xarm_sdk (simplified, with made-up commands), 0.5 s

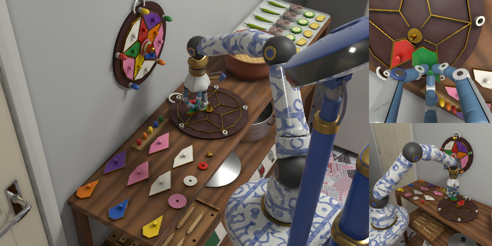R 539 -131 916, 0 1 -100, -37 93 1, 7, tips 0 -12 146, 9 5 146, -10 7 146. Base. Camera -392 997 2179, 48 -55 -68, -75 -66 0
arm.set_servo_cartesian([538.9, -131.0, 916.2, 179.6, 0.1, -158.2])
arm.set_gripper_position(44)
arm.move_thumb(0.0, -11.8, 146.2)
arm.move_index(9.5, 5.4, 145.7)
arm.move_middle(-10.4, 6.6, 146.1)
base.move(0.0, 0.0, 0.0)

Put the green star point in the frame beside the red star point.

arm.set_servo_cartesian([538.1, -132.2, 878.1, 180.4, 1.0, -158.7])
arm.set_gripper_position(0)
arm.move_thumb(0.0, 0.9, 139.3)
arm.move_index(-4.9, -3.3, 136.3)
arm.move_middle(4.7, -5.1, 136.1)
base.move(-0.1, 0.1, 0.0)
